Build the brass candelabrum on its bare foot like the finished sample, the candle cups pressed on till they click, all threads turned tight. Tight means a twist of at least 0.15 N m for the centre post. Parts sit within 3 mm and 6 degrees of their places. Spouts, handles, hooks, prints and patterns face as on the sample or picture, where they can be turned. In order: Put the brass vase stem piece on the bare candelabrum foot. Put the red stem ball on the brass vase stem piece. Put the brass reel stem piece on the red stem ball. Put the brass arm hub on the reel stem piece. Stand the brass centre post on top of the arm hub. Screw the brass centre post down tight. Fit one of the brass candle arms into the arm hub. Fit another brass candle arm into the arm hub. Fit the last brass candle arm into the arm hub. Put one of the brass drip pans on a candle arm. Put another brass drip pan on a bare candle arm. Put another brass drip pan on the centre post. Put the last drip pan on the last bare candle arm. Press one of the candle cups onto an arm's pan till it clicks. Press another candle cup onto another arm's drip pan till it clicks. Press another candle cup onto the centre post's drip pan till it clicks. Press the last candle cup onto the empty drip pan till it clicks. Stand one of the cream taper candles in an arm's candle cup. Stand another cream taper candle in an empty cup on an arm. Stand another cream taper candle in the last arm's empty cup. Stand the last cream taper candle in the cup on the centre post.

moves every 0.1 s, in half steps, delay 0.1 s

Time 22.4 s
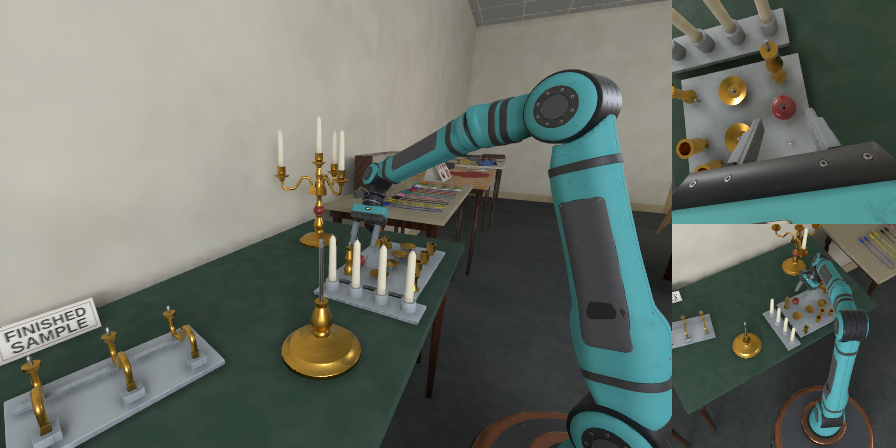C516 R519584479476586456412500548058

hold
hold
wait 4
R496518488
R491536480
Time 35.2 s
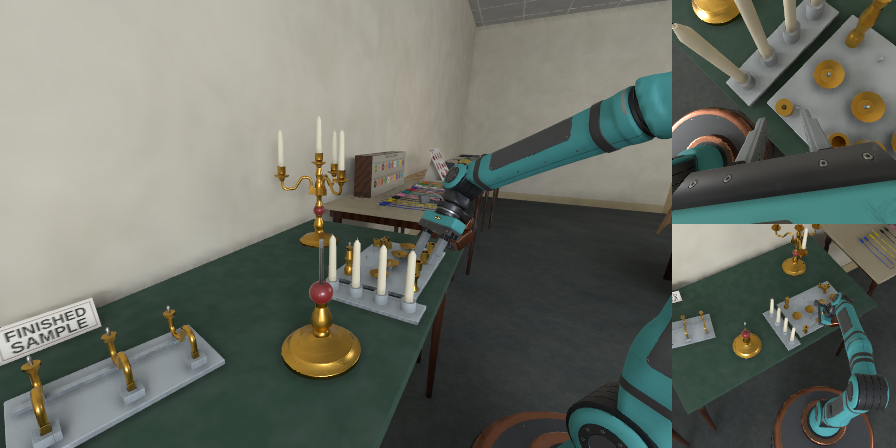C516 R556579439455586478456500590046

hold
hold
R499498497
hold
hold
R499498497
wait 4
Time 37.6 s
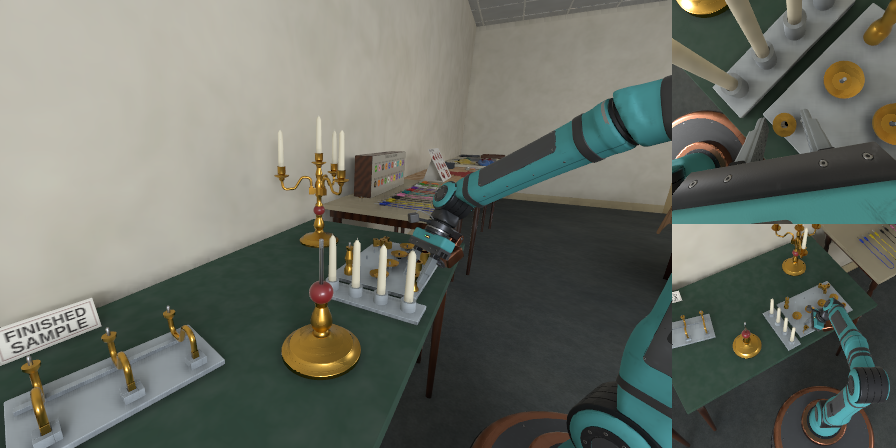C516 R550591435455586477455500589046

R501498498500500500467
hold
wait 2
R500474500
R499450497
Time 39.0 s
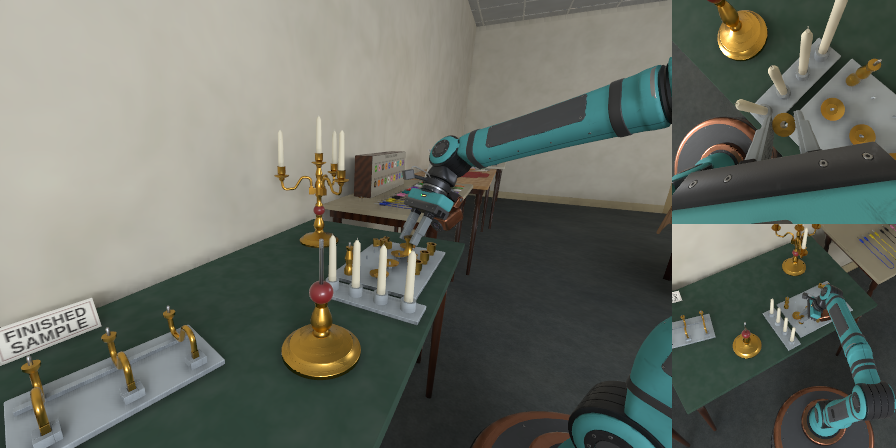C516 R542560428456587478455500589029

R438392437
R431402429
R423416421
R415428415
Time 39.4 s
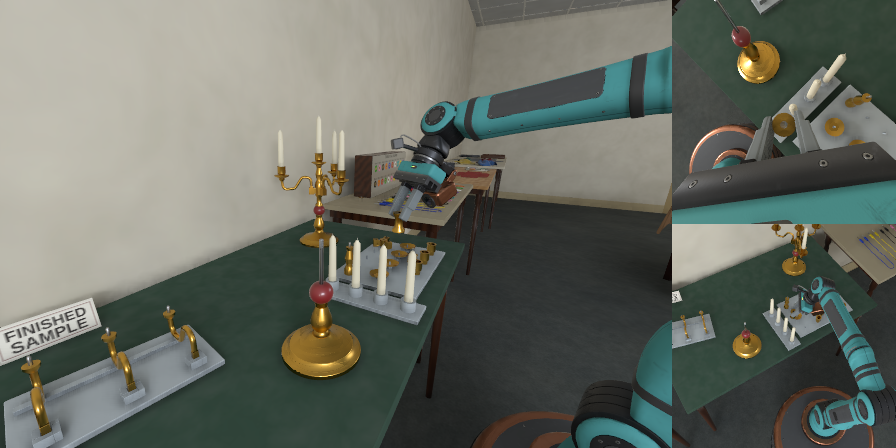C516 R532543418456587478455500589029

R411442410
R406452406499500502500
R405462403
R404464402
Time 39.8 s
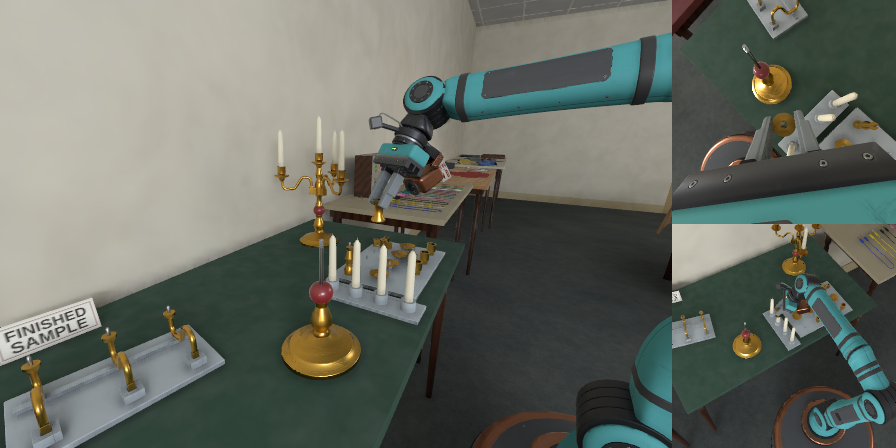C516 R517533403456587478455500589029

R404466402
R404466402
R405474403
R410484408
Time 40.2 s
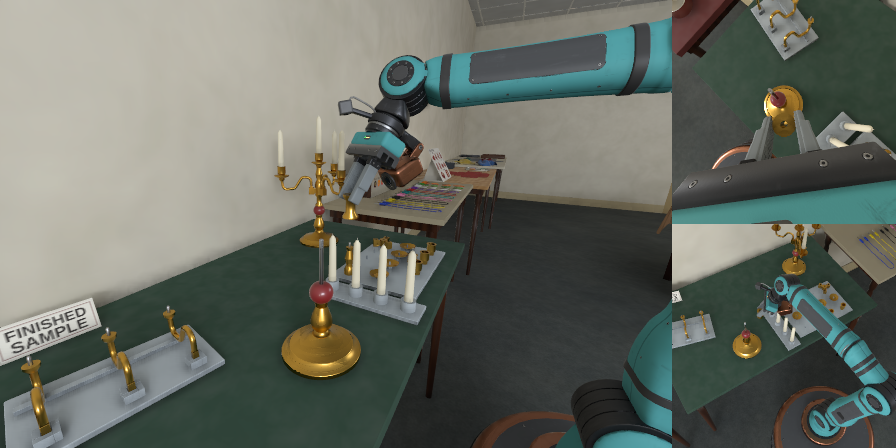C516 R501528388456587478455500589029

R432510430
R459534457
R483534480
R496522494
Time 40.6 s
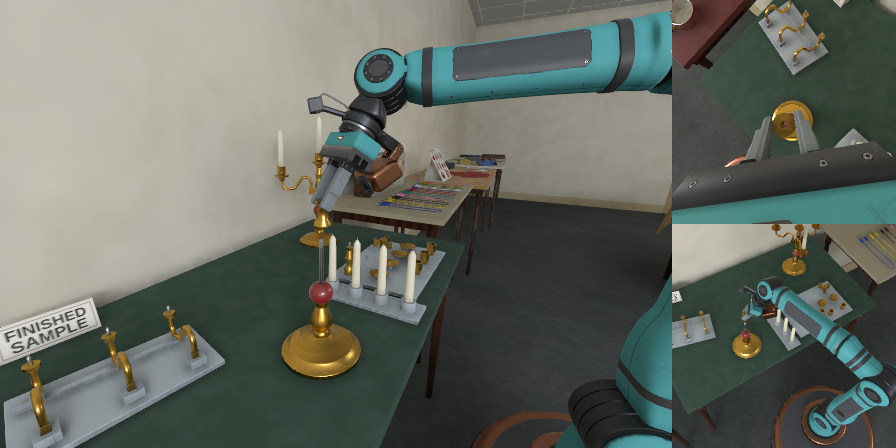C516 R491530377455587477455500589029

hold
hold
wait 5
R504496500
hold
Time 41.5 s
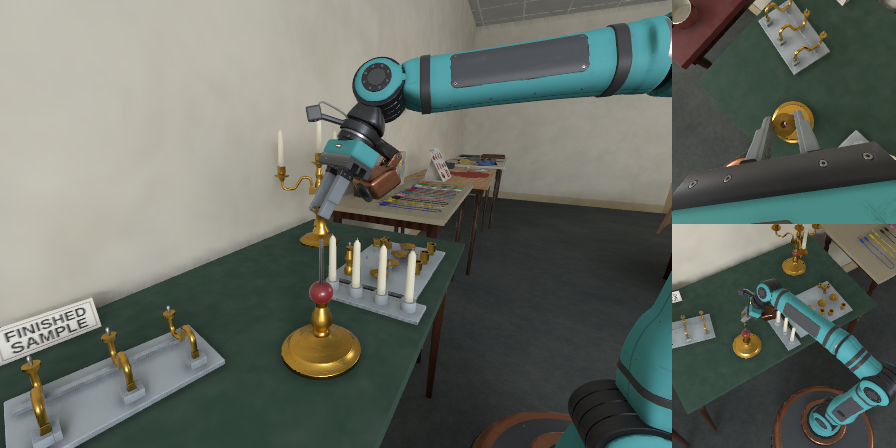C516 R490532376455586477455500589029

hold
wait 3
R502500501
R500504500
R500510500
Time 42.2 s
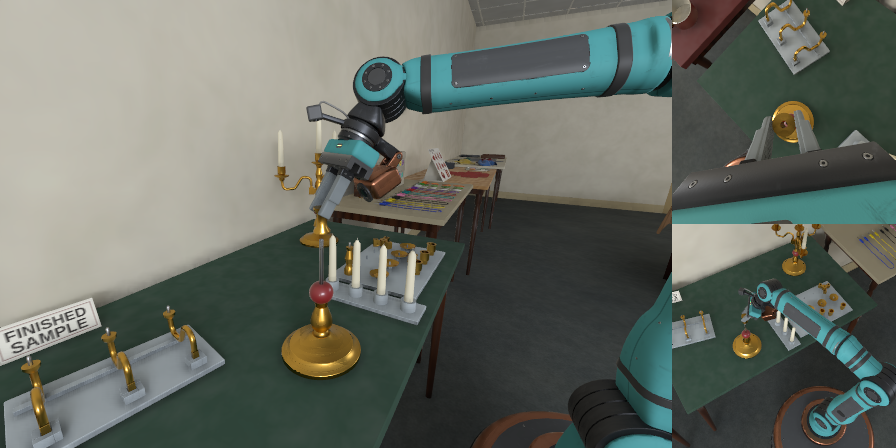C516 R490532377455586477455500589029

R501512498
R503512499
R503512499
R503512499
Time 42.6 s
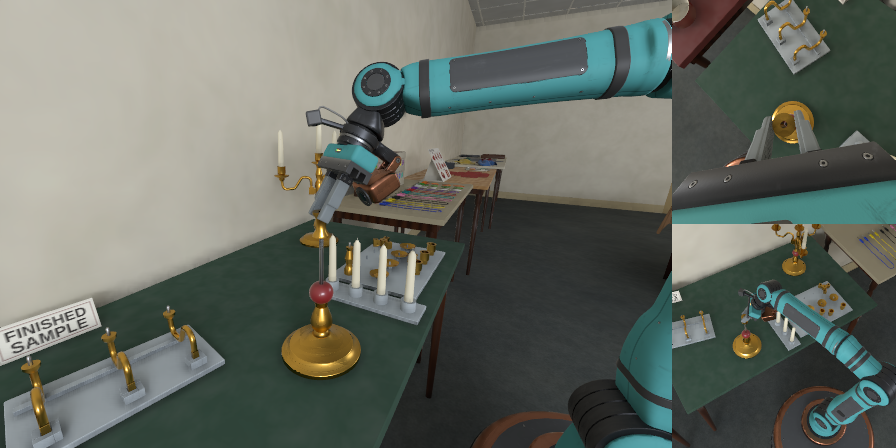C516 R490534377455586477455500589029

R503512499
R503512499
R503512499
R503512499
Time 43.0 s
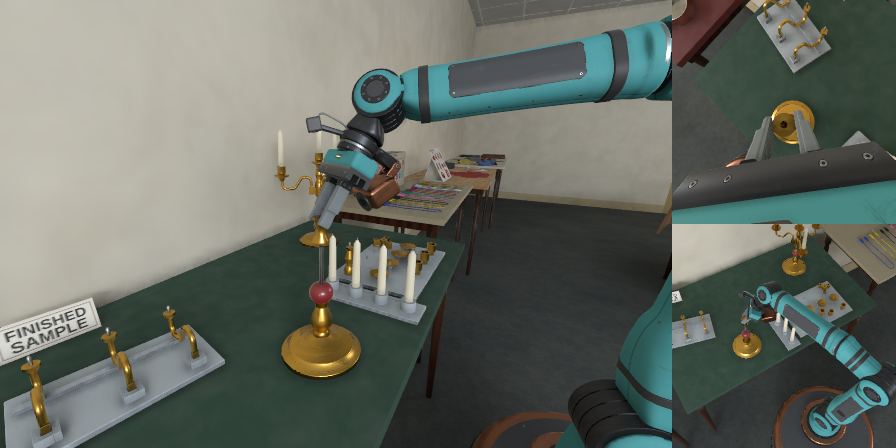C516 R490537377455587477455500589029

R503512499
R503512499
R503510499
R503506499
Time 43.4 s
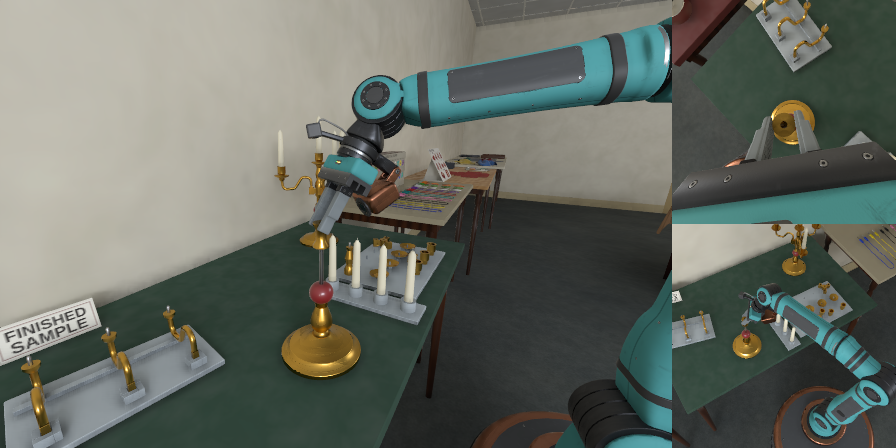C516 R490539377455586477455500589029

hold
hold
hold
R503518499
R503538499
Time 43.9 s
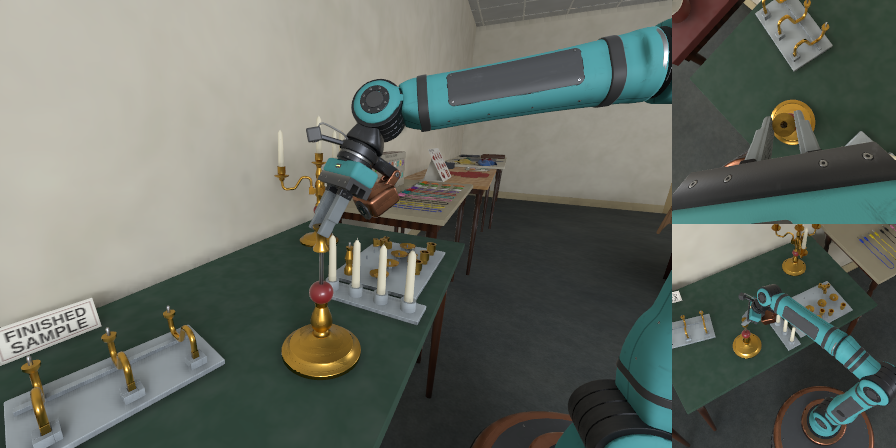C516 R490540377455586477455500589029

R503560499
R503566499
R503560499
R503550499
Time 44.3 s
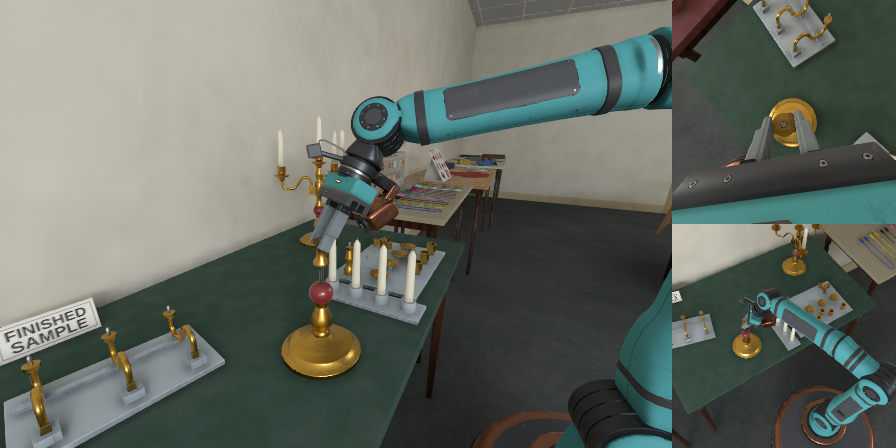C516 R490548376455586477455500589029

R503536499
R503526499
R503514499
R503506499500500500517
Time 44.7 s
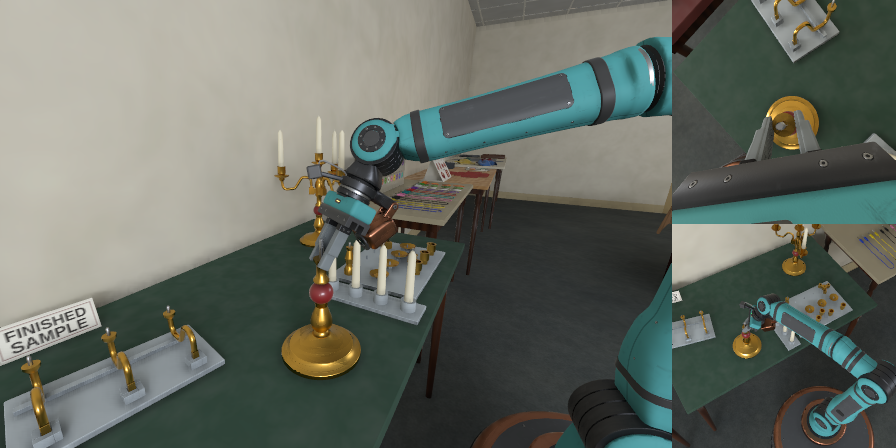C516 R490556376455586477455500589029

R503500499
hold
hold
hold
hold
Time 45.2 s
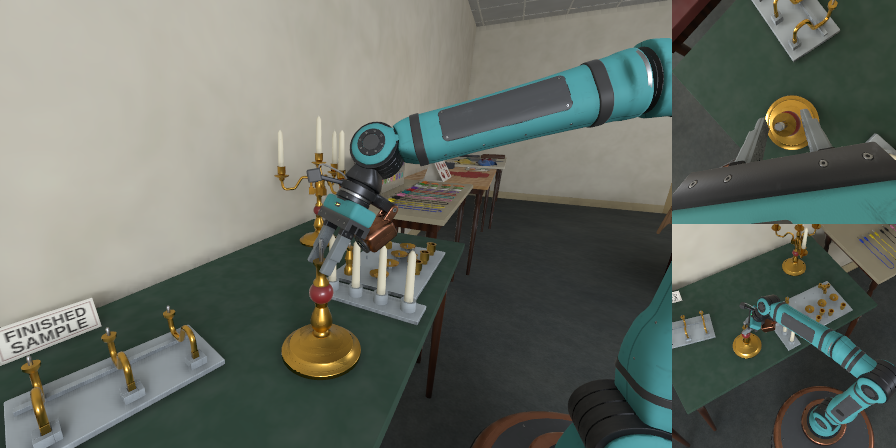C516 R490557376455587477455500589046

R516470508
R530446520
R547436553502496496500
R554448583504490491500
R554470615506486488500
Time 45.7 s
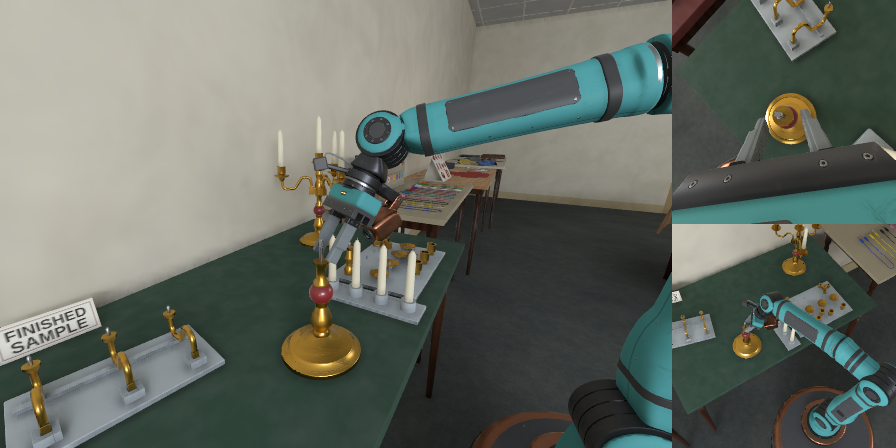C516 R494551379456587477455500589046

R554486630509482487488
R554498638510482487500
R552506640511482486500
R551514641510482485500
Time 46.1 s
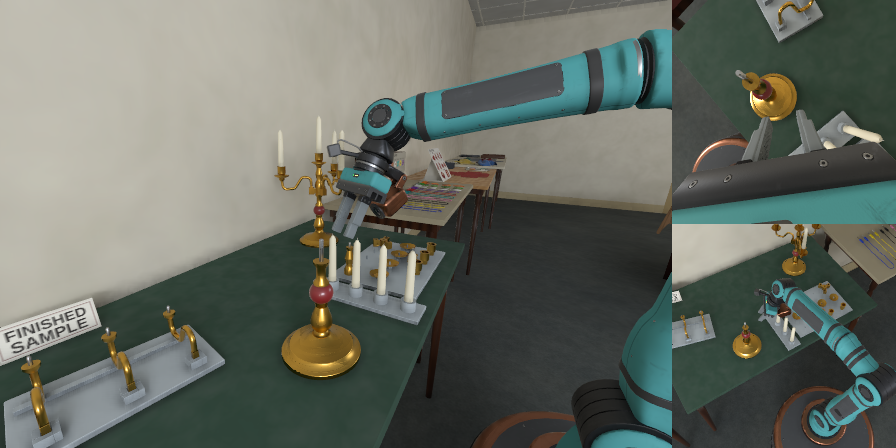C516 R502547399463590477447500585034

R551520640510482485500
R551528640509484487500
R552532638511484488500
R550538638510486490500
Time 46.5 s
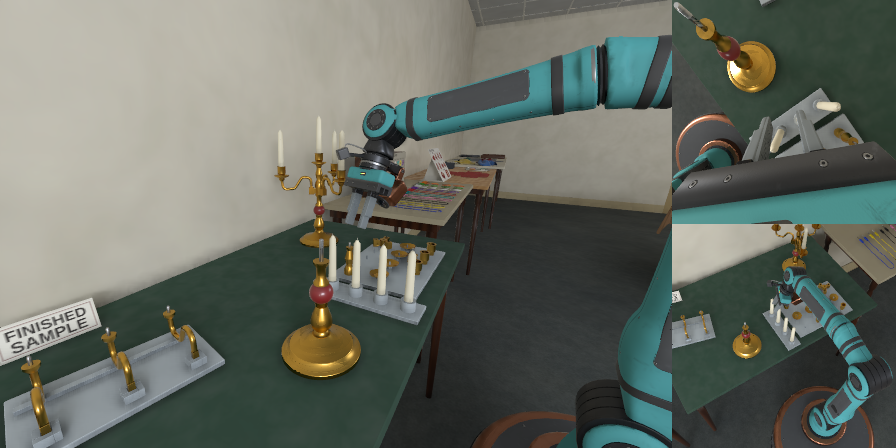C516 R510550421473594478439500579034

R550542636510486490500
R550544636509486489500
R548544636509486489500
R550546635511484488500
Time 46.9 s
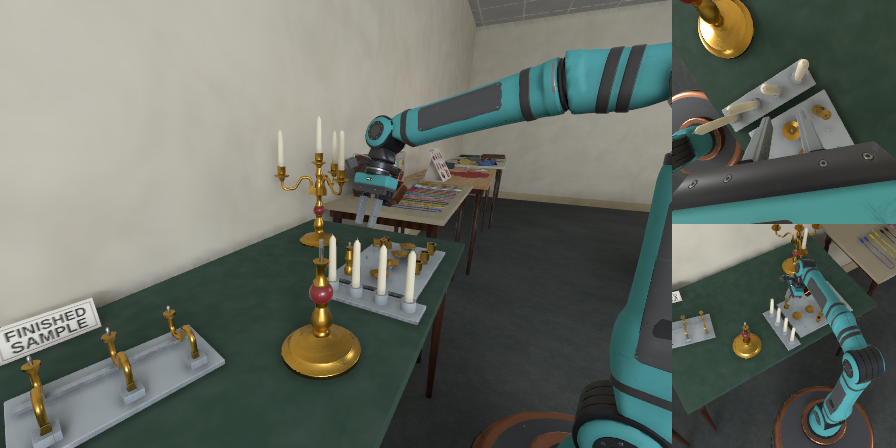C516 R518556444479596481432500574034

R548544635511486491500
R548546636511486491500
R548546637511486492500
R548544638512486489500
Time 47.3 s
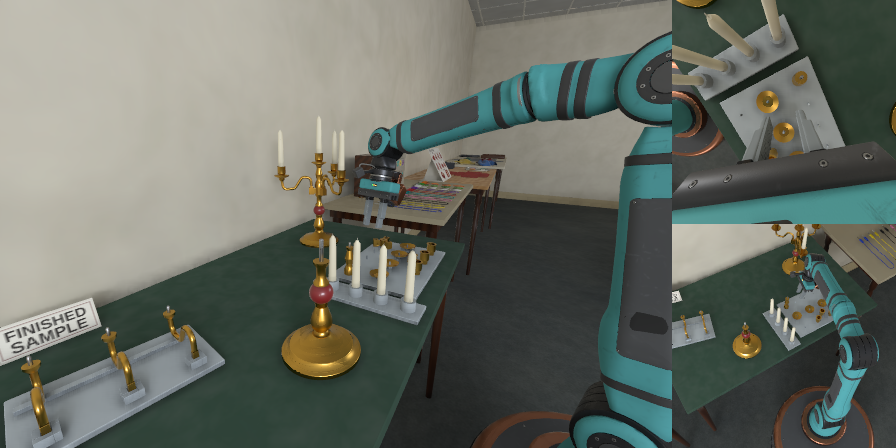C516 R526564465486598484427500568034

R549546636512486489500
R549544634511486491500
R549546636511486491500
R549544637512484493500
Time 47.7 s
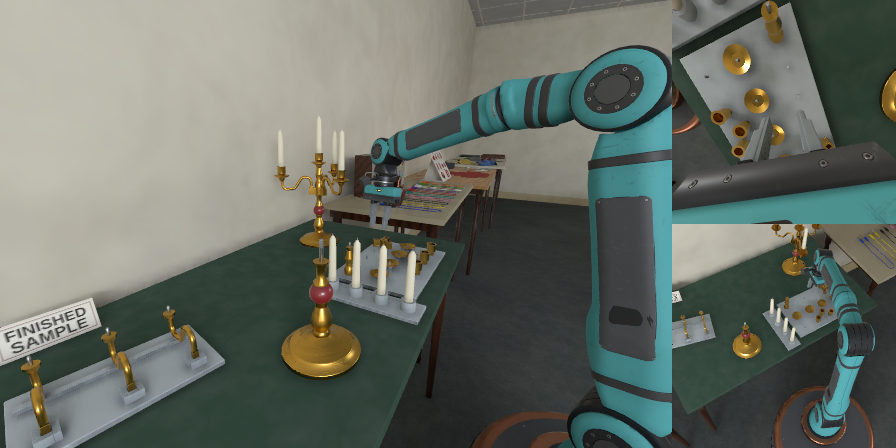C516 R533571488492599489421500562034

R548546637512484493500
R548546635513484493500
R547544632512486492500
R540538615512488492500
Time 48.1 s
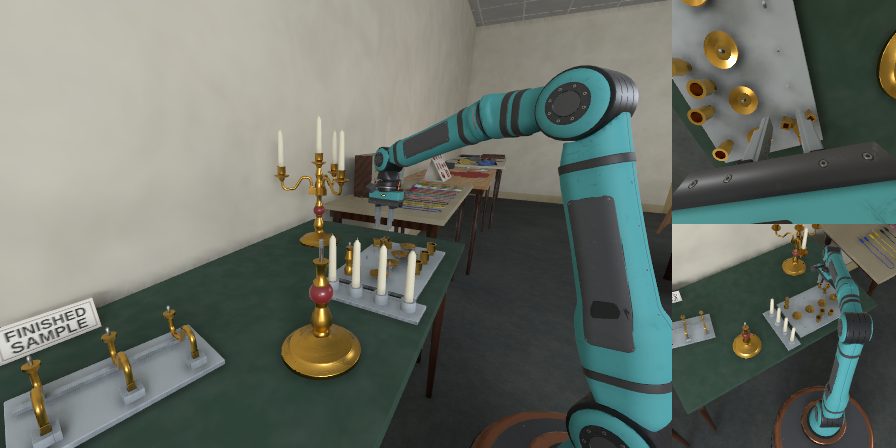C516 R541578510496600494416500555034

R531530591510490494500
R520518556
hold
hold
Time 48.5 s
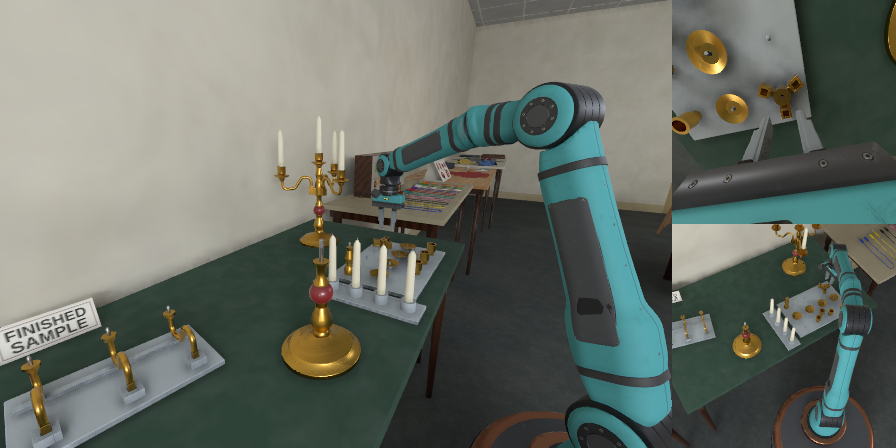C516 R547584526500600499413500550034

hold
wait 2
R499498498
R496498498
hold
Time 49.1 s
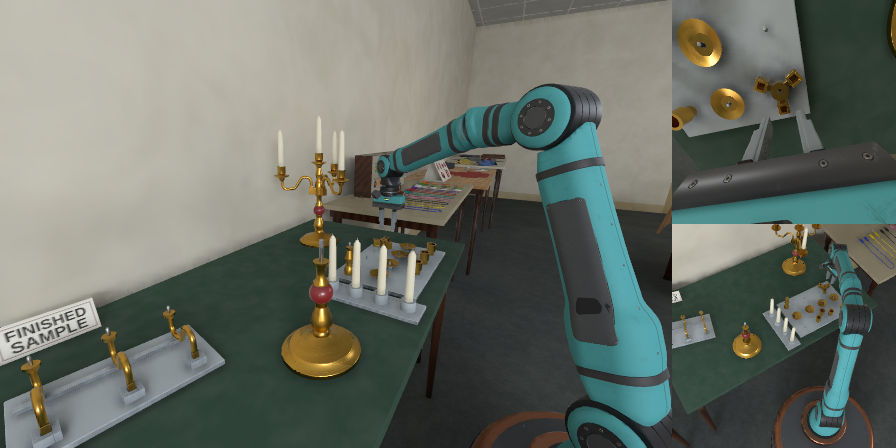C516 R547584527500600500413500549034

hold
hold
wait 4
R501518497
R502540496500502500500
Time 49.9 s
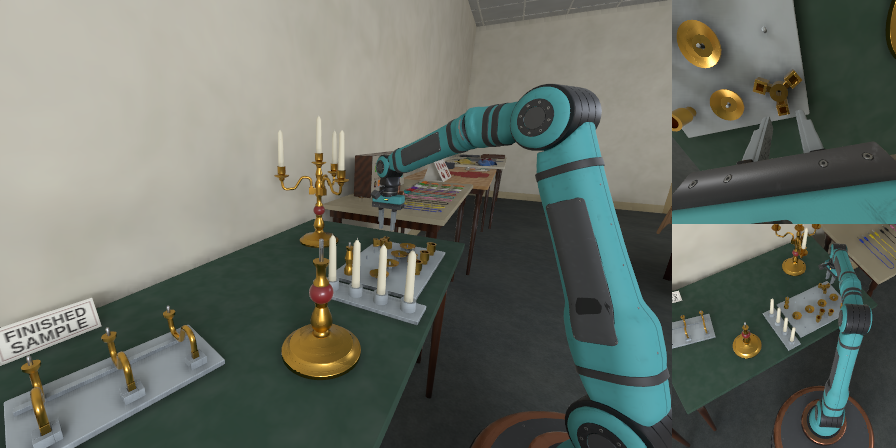C516 R547584527500600500413500549034

R502558496
R502560496
R501552497
R501540497
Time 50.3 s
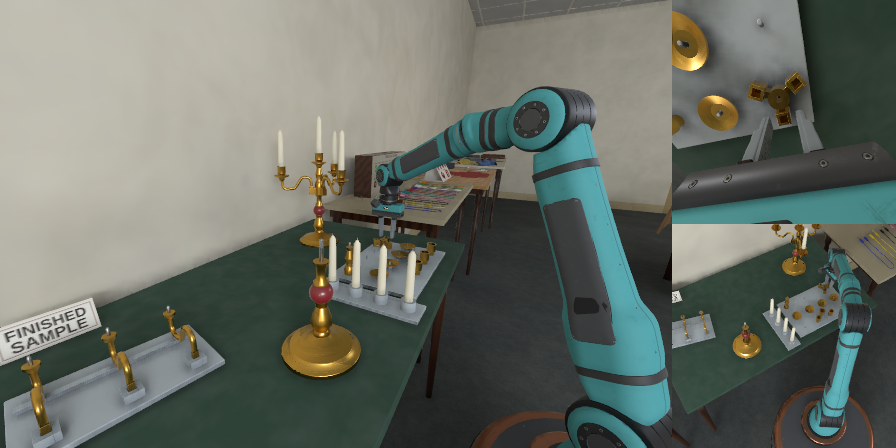C516 R547593527500600500413500550034

R501524497
hold
hold
hold
